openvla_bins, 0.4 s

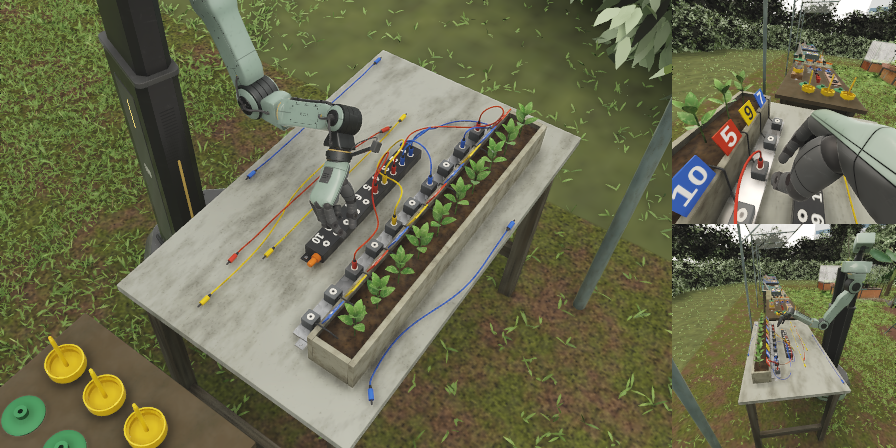R 25 8 1732, 34 81 48, -68 56 -47, 6, tips 19 38 148, 21 75 150, 8 52 90, -13 48 80. Base. Camera 2270, 0 -63 -77

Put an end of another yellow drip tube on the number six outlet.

135 85 145 154 44 93 14 128 128 128 128 128 128 128 128 128 128 128 128 128 128 128
